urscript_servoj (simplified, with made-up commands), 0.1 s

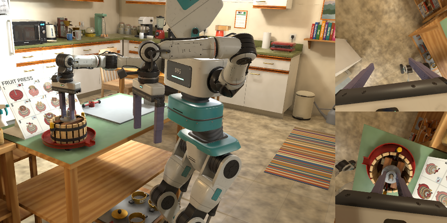R joints 90 31 -82 62 -94 98 -5, 590 -246 127, 0 -1 -100, 59 -81 0, 35. L joints -39 136 39 83 125 -86 21, 493 356 244, 0 0 -100, 0 -100 0, 128. Torso joints 318. Base. Camera 962 1222 630, -51 -81 -30, -85 52 4
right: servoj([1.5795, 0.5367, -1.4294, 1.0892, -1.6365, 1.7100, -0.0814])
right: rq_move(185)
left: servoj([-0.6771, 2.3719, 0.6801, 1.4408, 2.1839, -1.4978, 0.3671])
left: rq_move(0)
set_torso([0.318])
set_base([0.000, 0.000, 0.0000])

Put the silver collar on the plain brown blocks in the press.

right: servoj([1.5800, 0.5356, -1.4298, 1.0889, -1.6370, 1.7105, -0.0813])
right: rq_move(159)
set_base([0.000, 0.000, -0.0003])
